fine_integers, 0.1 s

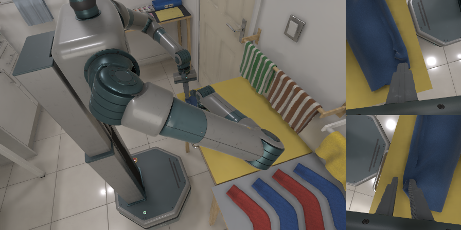R 391 -16 790, 1 13 -99, 99 17 3, 24. L 391 217 791, 0 -14 -99, -98 19 -3, 0. Base. Camera 132 -585 1641, 12 63 -77, 95 -30 -9
39096,-1563,78951,-19703,-23342,-1638,2376,39067,21721,79080,19437,-23498,1689,0,0,0,0

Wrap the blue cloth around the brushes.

39180,-2379,80202,-20645,-22648,-1471,2776,39303,21485,80615,19665,-23460,1491,12,1,3,2
